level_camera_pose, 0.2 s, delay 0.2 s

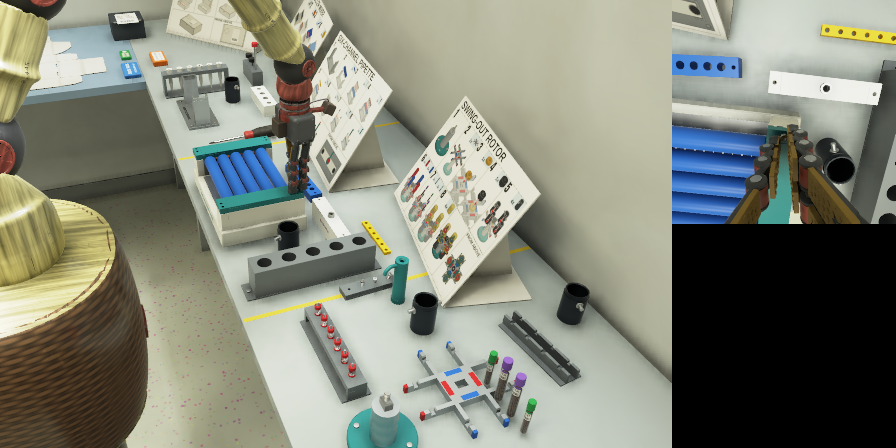R -71 762 1207, 0 100 0, 52 0 -86, 8. Base. Camera 886, 2 59 81, 100 -3 0
R482690552500600500552500414008 B500500500

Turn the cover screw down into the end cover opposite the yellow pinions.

R483690553500600500459500409005
